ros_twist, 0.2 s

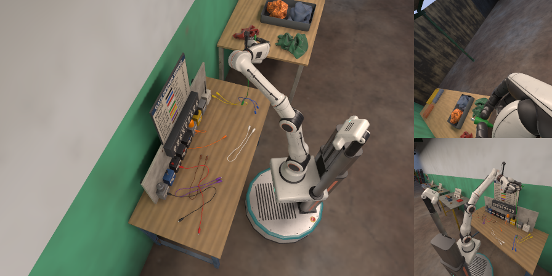R 301 -501 735, 8 -95 -31, -96 1 -28, 0, tips 25 52 154, 26 79 156, 9 64 89, -15 61 79, -31 59 72. Base. Camera 560 721 1819, 2 -50 -87, -100 5 -5

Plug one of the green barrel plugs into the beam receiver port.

twist: {linear: {x: 0.121, y: 0.275, z: 0.013}, angular: {x: 0.07, y: 0.10, z: 0.64}}
gripper: {position: 0.000}
thumb: {thumb_x: 0.000, thumb_y: 0.000, thumb_z: 0.000}
index: {index_x: 0.000, index_y: 0.000, index_z: 0.000}
middle: {middle_x: 0.000, middle_y: 0.000, middle_z: 0.000}
ring: {ring_x: 0.000, ring_y: 0.000, ring_z: 0.000}
little: {little_x: 0.000, little_y: 0.000, little_z: 0.000}
cmd_vel: {linear: {x: 0.000, y: 0.000}, angular: {z: 0.00}}
